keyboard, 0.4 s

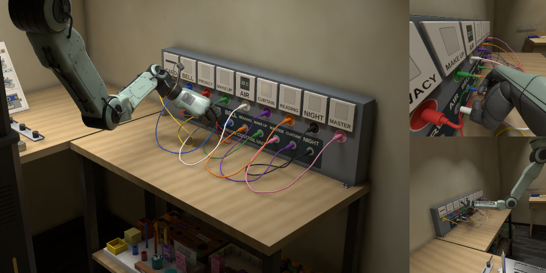R 25 737 1884, 46 77 45, 69 1 -72, 8, tips 22 37 128, 24 75 130, 8 53 90, -13 48 80. Camera 1620, 0 39 92, 100 0 0

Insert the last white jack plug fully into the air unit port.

> d1 r1 s3 x1
